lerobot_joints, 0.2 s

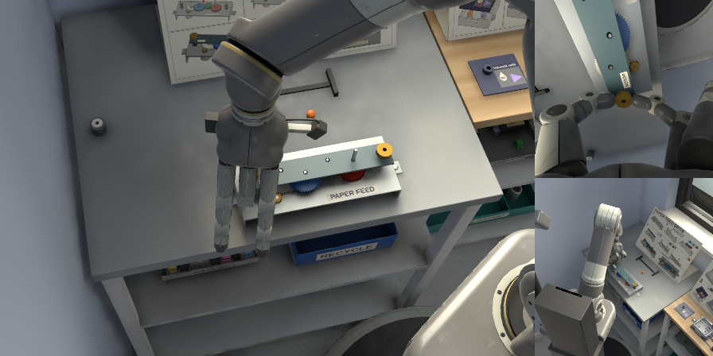R joints 10 27 21 120 -23 42 -122, 507 70 64, -2 3 -100, -64 77 4, 23, tips 0 -25 158, 30 125 157, 0 22 160, -30 123 159. Torso joints 683. Base. Camera 144 446 1004, 32 -37 -87, -71 -70 4
{"j1.pos": 10.3, "j2.pos": 26.7, "j3.pos": 20.8, "j4.pos": 120.0, "j5.pos": -23.3, "j6.pos": 42.3, "j7.pos": -122.2, "grip.pos": 15, "thumb_x.pos": 0.0, "thumb_y.pos": -24.6, "thumb_z.pos": 157.8, "index_x.pos": 30.3, "index_y.pos": 124.6, "index_z.pos": 157.1, "middle_x.pos": 0.0, "middle_y.pos": 21.7, "middle_z.pos": 159.6, "ring_x.pos": -30.3, "ring_y.pos": 122.5, "ring_z.pos": 159.0, "t1.pos": 682.5, "forward.pos": 0.0, "left.pos": 0.0, "turn_left.pos": 0.0}

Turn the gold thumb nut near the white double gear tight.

{"j1.pos": 10.3, "j2.pos": 26.7, "j3.pos": 20.8, "j4.pos": 120.0, "j5.pos": -23.2, "j6.pos": 42.2, "j7.pos": -122.1, "grip.pos": 4, "thumb_x.pos": 0.0, "thumb_y.pos": -20.8, "thumb_z.pos": 155.7, "index_x.pos": 30.3, "index_y.pos": 115.6, "index_z.pos": 164.1, "middle_x.pos": 0.0, "middle_y.pos": 14.8, "middle_z.pos": 156.7, "ring_x.pos": -30.3, "ring_y.pos": 114.5, "ring_z.pos": 165.0, "t1.pos": 682.5, "forward.pos": 0.0, "left.pos": 0.0, "turn_left.pos": 0.0}
